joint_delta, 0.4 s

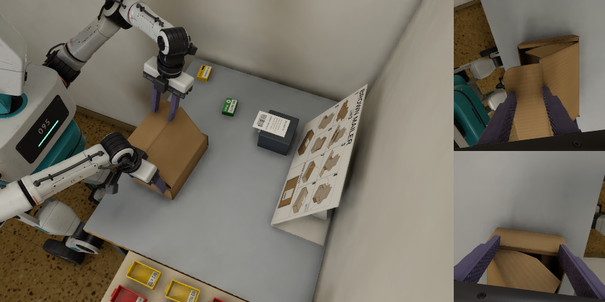R joints 129 16 -116 86 133 -72 157, 467 -17 84, 3 18 -98, -99 17 0, 101. L joints 134 25 -114 65 141 -107 121, 459 158 208, -18 -14 -97, 97 -17 -16, 46. Torso joints 207. Base. Camera 819 -383 1010, -15 50 -85, 95 32 3

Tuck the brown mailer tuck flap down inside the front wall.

R496496496502496502499501 L567631513749408689567516 B500500500
